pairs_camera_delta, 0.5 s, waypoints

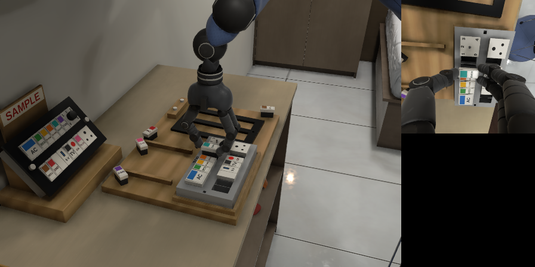R 25 25 1061, 1 85 53, 94 17 -30, 39, tips 0 -31 176, 15 30 178, -15 31 178. Base. Camera 697, -1 -84 -54

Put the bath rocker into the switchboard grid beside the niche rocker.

position x=+1 y=+16 z=+10 rotation rx=+0.1 ry=+0.0 rz=+0.1 grip=-15 thumb thumb_x=+0 thumb_y=+13 thumb_z=-4 index index_x=+0 index_y=-11 index_z=-3 middle middle_x=+0 middle_y=-11 middle_z=-3 | base forward=+0 left=+0 turn_left=+0.0
